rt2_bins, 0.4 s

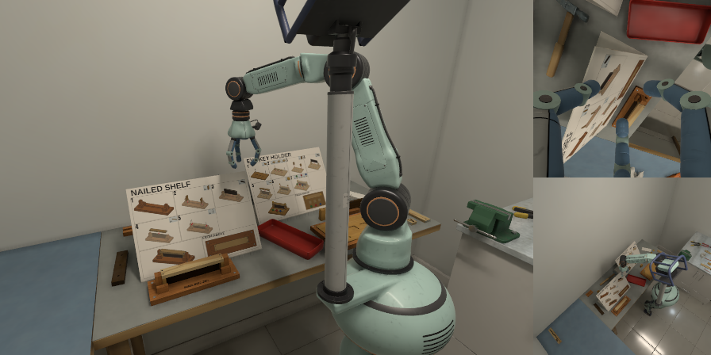R 404 263 324, 1 0 -100, -100 6 -1, 60, tips 0 -38 146, 32 19 146, -33 20 147. Base. Camera -522 612 634, 84 -41 -35, -43 -90 0

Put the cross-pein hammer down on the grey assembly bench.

0 73 133 108 128 128 128 147 128 128 128 128 128 128 128 128 128 128 128 128
